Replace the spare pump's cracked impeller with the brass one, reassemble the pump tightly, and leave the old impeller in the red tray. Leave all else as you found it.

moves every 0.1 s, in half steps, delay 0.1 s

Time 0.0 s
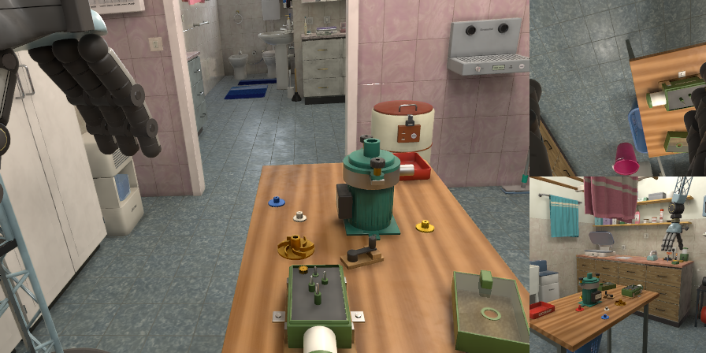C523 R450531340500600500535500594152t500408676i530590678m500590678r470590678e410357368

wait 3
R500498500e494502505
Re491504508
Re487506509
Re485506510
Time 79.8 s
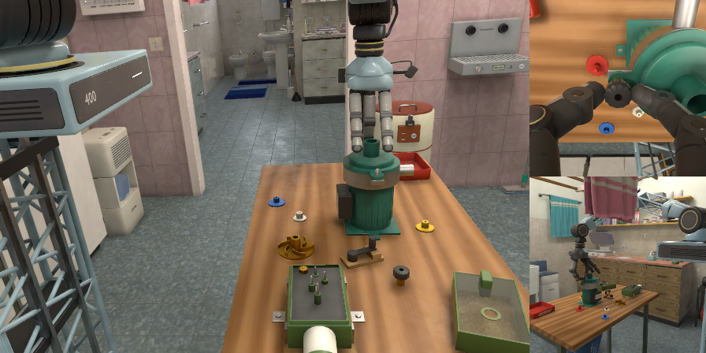C523 R553572476500600500487500401024t500475676i530626656m500523679r470626656e514444385

Rt500505500m500484497
Rt500507499m500481495
Rt500509498m500478493
Rt500511497m500477491
Rt500512495m500478491
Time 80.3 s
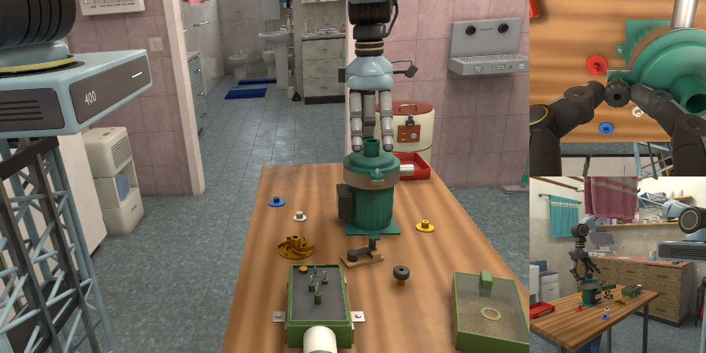C523 R553572476500600500487500401022t500476677i530626656m500521680r470626656e514444385

hold
hold
R500500503500466500500e503512492
R500500503500430500500e505524485
R500500503502416499500
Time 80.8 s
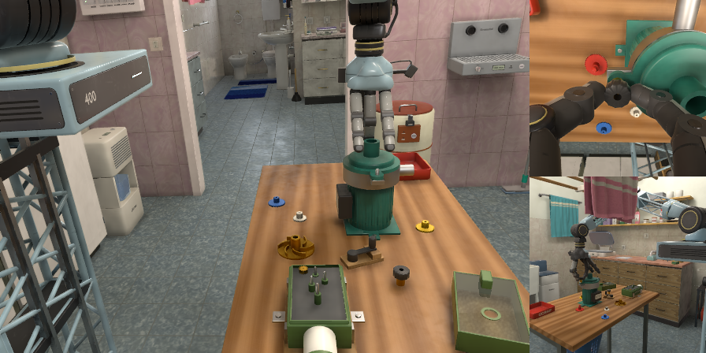C523 R553572476500600499504499400022t500476676i530626656m500521680r470626656e515446384

R500500503502414499500e503526479
R500500503501414502500
R500500503501414502500e504528483
R498500504500414500500
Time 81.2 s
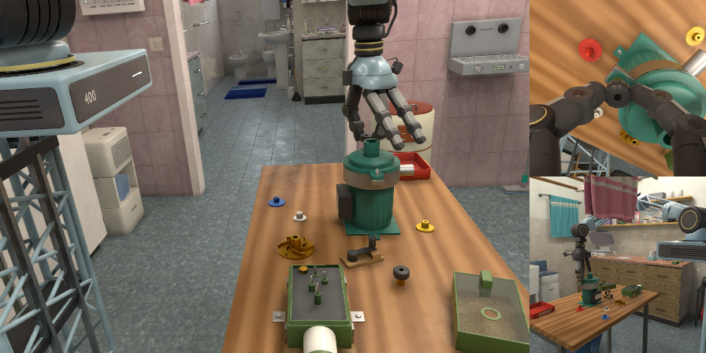C523 R553572476500600500556500417022t500476676i530626656m500521680r470626656e515450381

R498500504502414499500e503526485
R498500504501414502500
R500498503501414502500e504528486
R498500504501414502500
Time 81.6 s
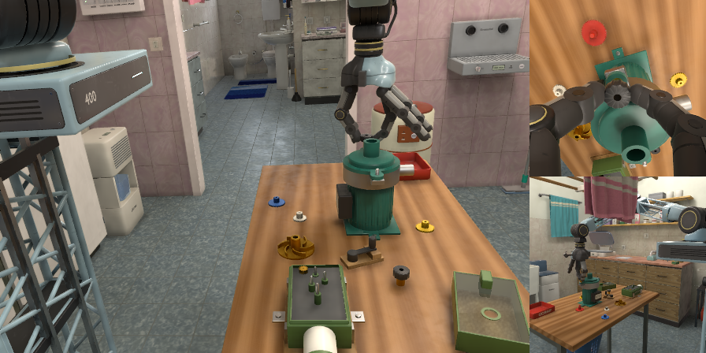C523 R553572476500600500594500466022t500476676i530626656m500521679r470626656e516454378

R497500503501414502500e502522487
R498500504500414500500e502522490
R498500504500416500500
R497498503501416502500t500502500m500497499e502518493
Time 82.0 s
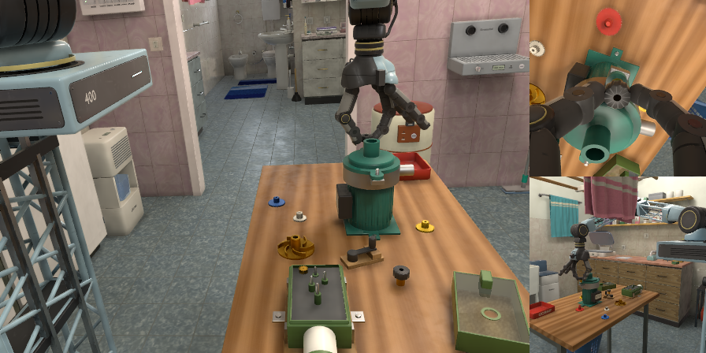C523 R553572476500600500596500529022t500476676i530626656m500521679r470626656e516459376

R497498503501414502500t500504499m500496497e502522490
R498500501500414500500t500505499m500494496e502522490
R498500501500416500500t500508498m500491494
R500498500500418500500t500510498m500488495e500514494
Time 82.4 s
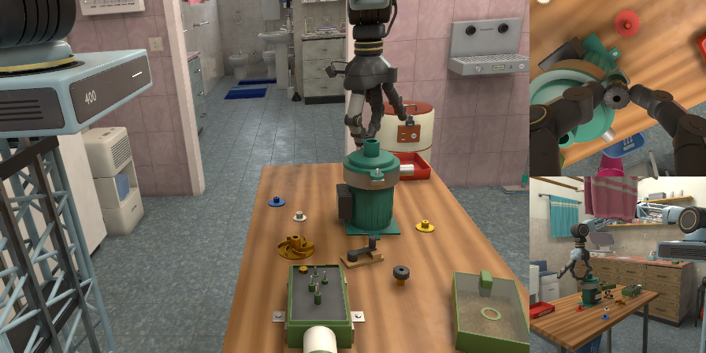C523 R552572477500600500559500580023t500475676i530626656m500521678r470626656e517463374

R500498500500418500500t500512497m500486495
R501498502500420500500e502516496
R501498502500420500500
R501500502500420500500e502516496
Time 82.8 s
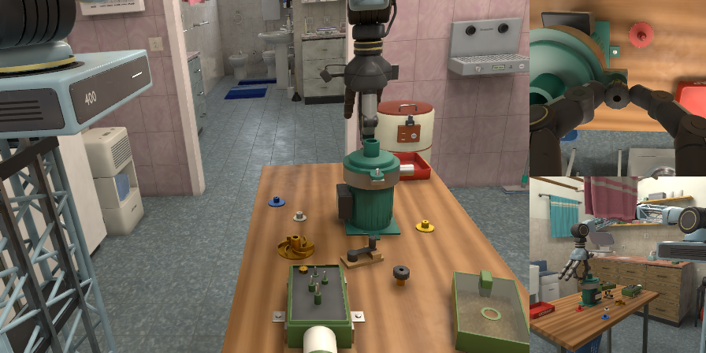C523 R552572476500600500495500600022t500476677i530626656m500521677r470626656e517466373

R500500503500420500500t500503498m500496501
R501498502500420500500t500504497m500494501e502518496
R500498503500420500500t500506496m500492501
R501500502501420502500t500509496m500489500e500514494
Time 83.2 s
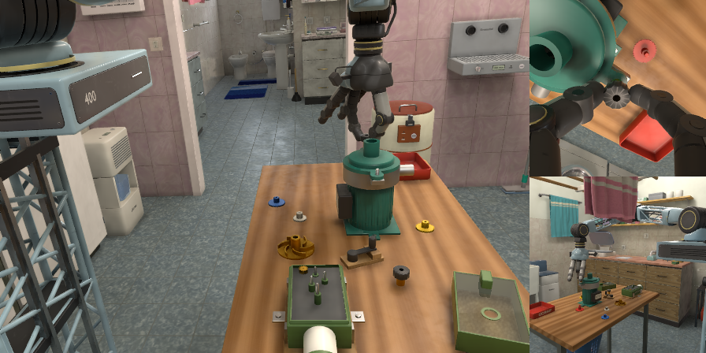C523 R552572476500600499445501584023t500474677i530626656m500521679r470626656e517469372

R501500502500420500500t500512495m500488498
R501500502502420499500t500515495m500488495e500512497
R501500502502420499500
R501500502500420500500e502512499
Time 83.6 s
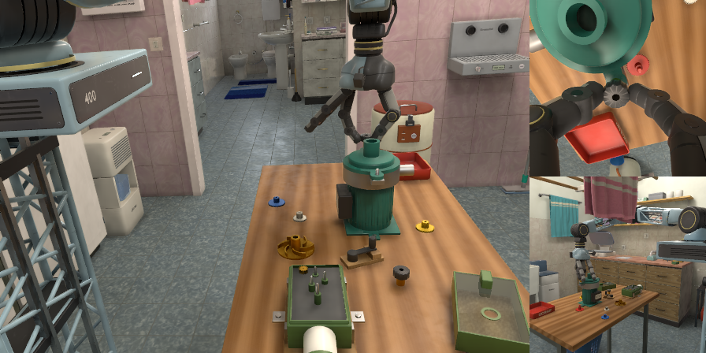C523 R552572476500600500405500531022t500475676i530626656m500520680r470626656e517472370

R500498503500418500500t500504501m500497496e502510499
R498498504500418500500t500504501m500497496e502512499
R498498504502420499500t500506501m500496496
R498500504502420499500t500508499m500492495e500510497
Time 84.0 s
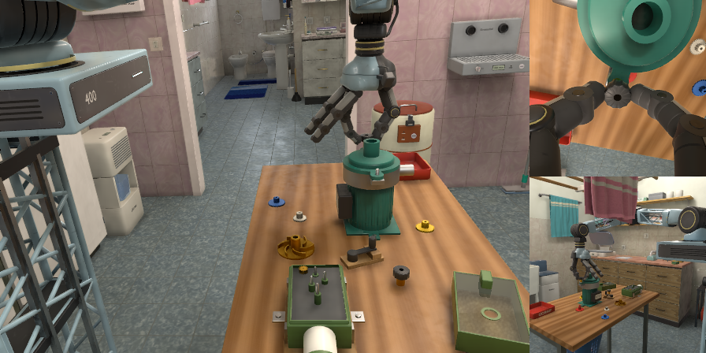C523 R552572476500600500404500470023t500475677i530626656m500522678r470626656e517474370

R498500501500420500500t500509498m500488496
R498500501500420500500t500509496m500484496e500510497
R498500501500420500500e500510497
R497498500500426500500t500500498m500494500e501508502
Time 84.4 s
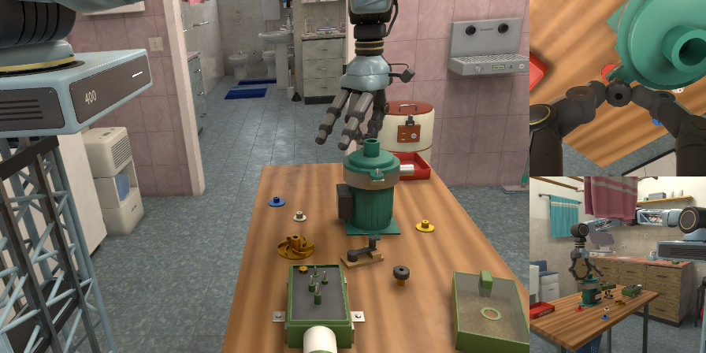C523 R553572476500600500432500426022t500477677i530626656m500523678r470626656e517475370

R498494501500454500500t500500497m500491500
R498490501500484500500m500488499
R500490500t500504496m500484497
R501494502t500506497m500482494
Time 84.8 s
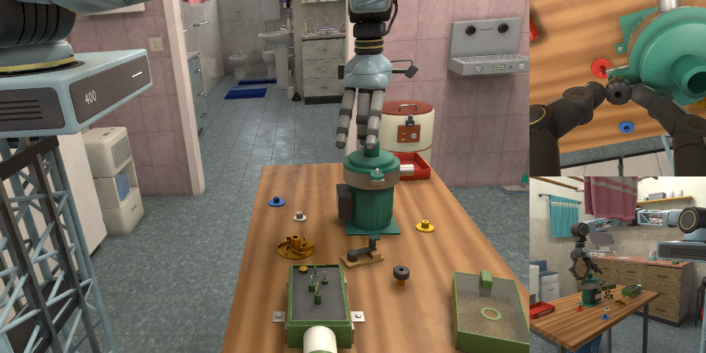C523 R552571476500600500463500407024t500475675i530626656m500522681r470626656e517475370

Rt500508498m500481492
hold
R500492503
R501476504502512499500t500503502m500497497
R502462509502526499500t500505502m500497496e497480500
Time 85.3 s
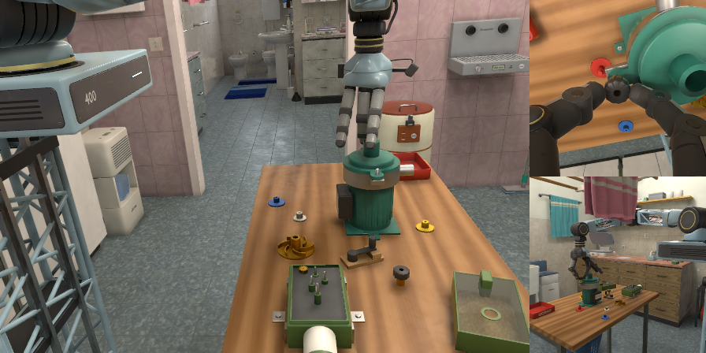C523 R552570476499600500462500408022t500475675i530626656m500521680r470626656e517475370

R505478527500542500500t500505502m500497496e508492522
R509514545498554501500t500501501m500499498e521508546
R511542553499564498500t500499499m500500501e524520553
R509550550499574498500t500498499m500501502e522522550
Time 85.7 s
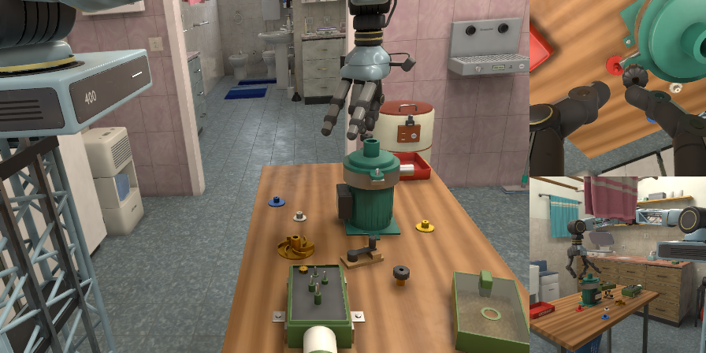C523 R554568484500600499429500430015t500479677i530626656m500518675r470626656e520474377

R506570550500578500500t500498499m500499504e522538550
R509562548502580499500m500500502e519532550
R507558542502580499500m500500501e516532547
R504560541502580499500m500500499e515538545
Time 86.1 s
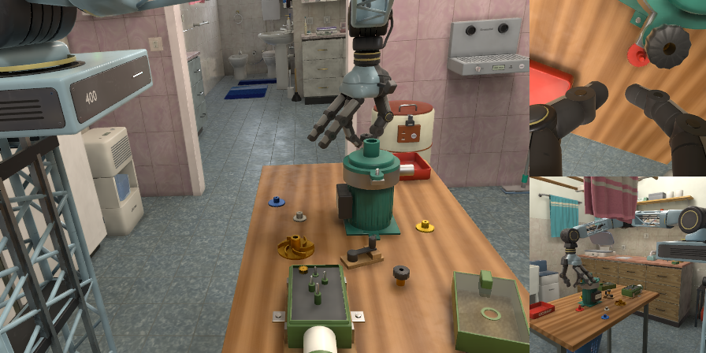C523 R555581493500600499403500475017t500478676i530626656m500518679r470626656e523480386

R507564542500580500500e513536546
R507564539499580498500e512536548
R506564537500580497500e510542542
R505566533502578499500
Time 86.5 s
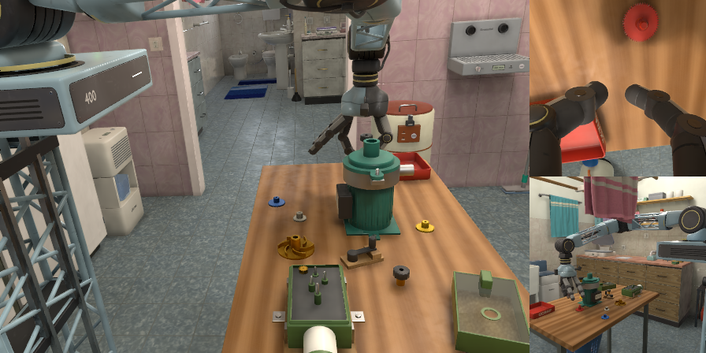C523 R557595502499600499406500534017t500478676i530626656m500518678r470626656e526488396

R504562523502568499500e505542530
R503554513500550500500e501538520
R500540506500528500500e499530508
R501526502
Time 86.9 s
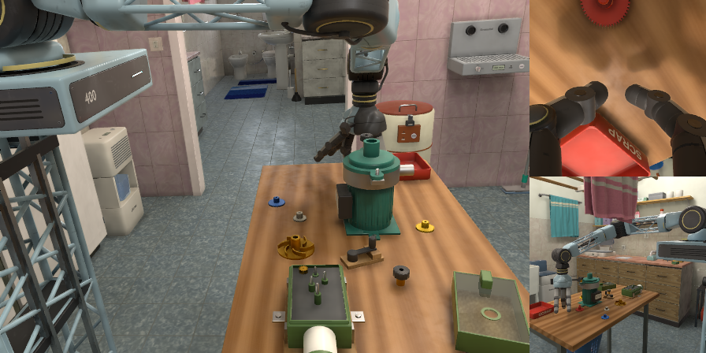C523 R557607507499600499430500572017t500478676i530626656m500518678r470626656e527497403

R499514498
hold
hold
hold
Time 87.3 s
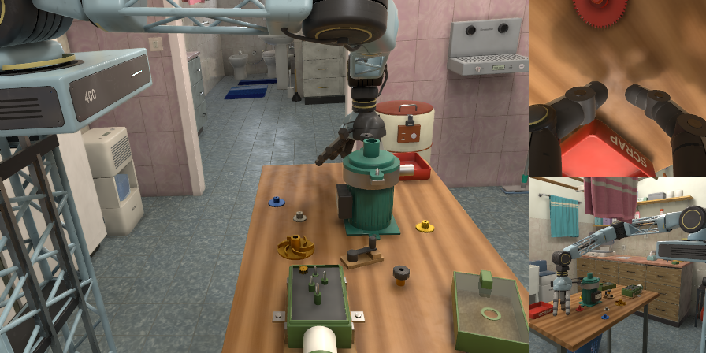C523 R557610507499600499432500573017t500478676i530626656m500518678r470626656e527499404

R500466500t500499500i500499501m500503500r500499501
R500428500500502500500t500496500m500506500e501458489
R500400497500514500500t500492500m500509500e501444483
R498392494500528500500t500491500m500510500e496440477
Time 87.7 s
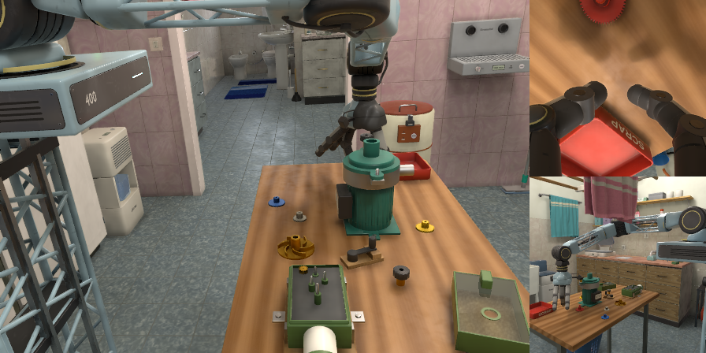C523 R557600507500600500433500574022t500476676i530625656m500521678r470625656e527494403

R500386487500538500500e493430474
R495392473498544501500e490434467
R496394459500548500500t500498500m500502500e484430453
R492402444500548500500e478432440
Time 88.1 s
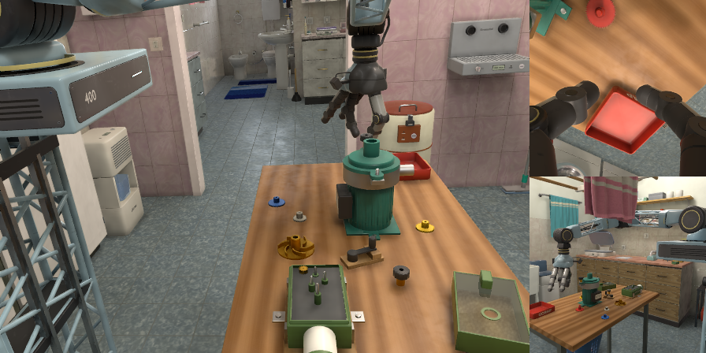C523 R557577503500600500457500590038t500468676i530625657m500530678r470625656e526480396

R487418424500548503500e472440427
R486440410500548503500e467452418
R485478402498546501500e465470416
R484512411498542501500e469488427
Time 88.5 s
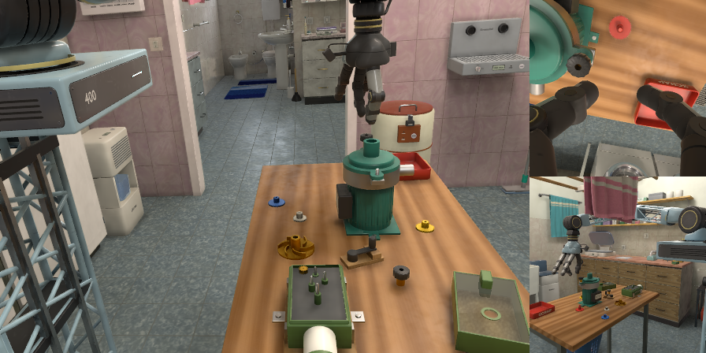C523 R554561483501600500496500600039t500468676i530625657m500530678r470625656e518466376

R490538445498528501500e484508456
R496548480501512502500
R500544497498504501500
R501532502
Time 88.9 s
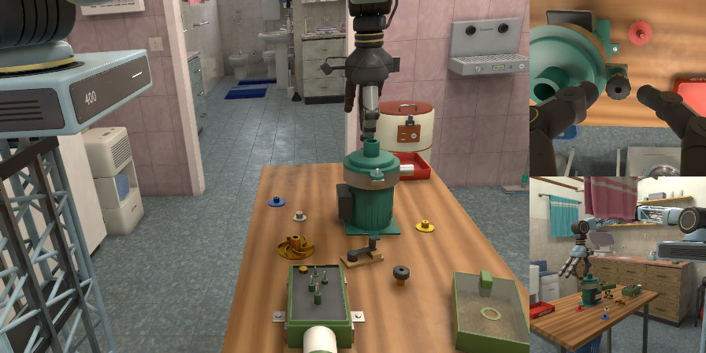C523 R553570476500600500510500600039t500468676i530625657m500530678r470625656e516468371

R498516501500500500500
R500506500
hold
hold
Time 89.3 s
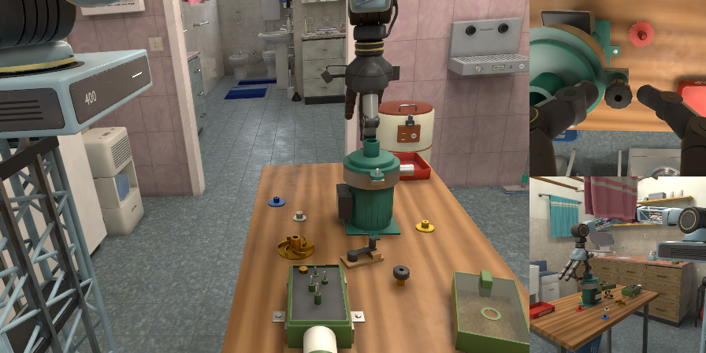C523 R553572476500600500510500600039t500468676i530625657m500530678r470625656e517469371

Rt500510500i500501499m500488500r500501499
hold
hold
Rt500504500m500494500
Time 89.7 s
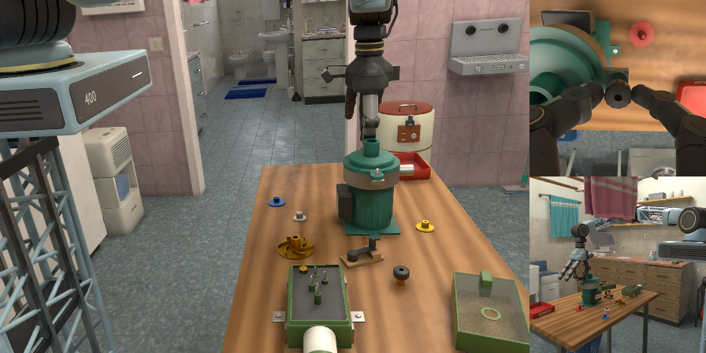C523 R553572476500600500510500600025t500475676i530626656m500523679r470626656e517469371

Rt500504499m500490498
Rt500506498m500487497
Rt500508498m500484496
R499500498t500510497m500482494
Rt500511496m500480492
Rt500513496m500479492
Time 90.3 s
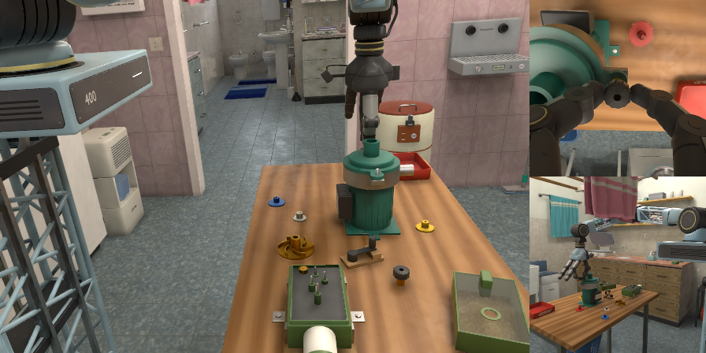C523 R553572476500600500510500600022t500476676i530626656m500521680r470626656e517469371

hold
hold
R499500498500466500500e502512499
R499500498500432500500
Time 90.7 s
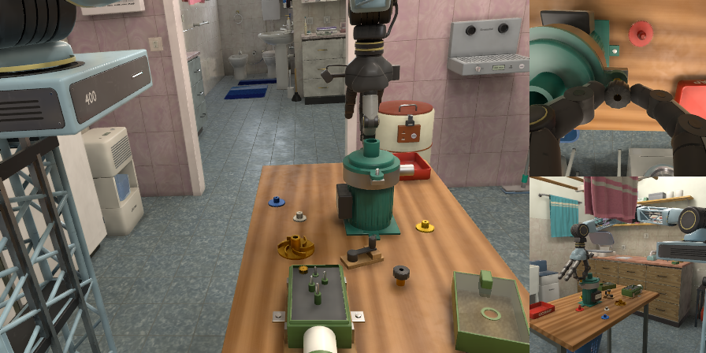C523 R553572476500600500510500600022t500476676i530626656m500521679r470626656e517469371

R499500498500420500500e500508497
R499500498500420500500t500502499m500496498e502514499
R499500498500418500500t500503498m500494496
R500500500499418498500t500504498m500491495e502512499
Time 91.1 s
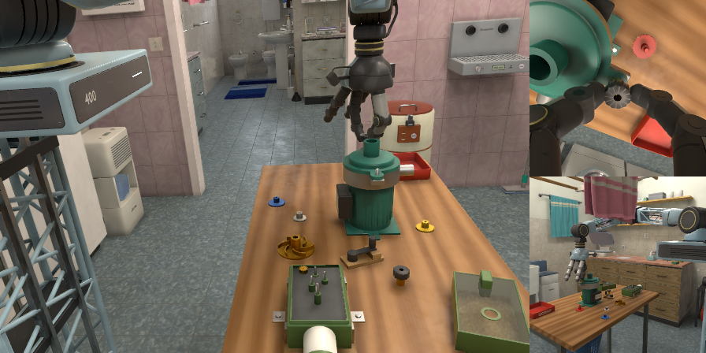C523 R552572476500600500457499590022t500476676i530626656m500521679r470626656e517472370

R500500500499420498500t500506498m500488494
R500500500500420500500t500508497m500485494e500510497
R500498500500420500500t500510497m500483494
R500498500500420500500e500510497
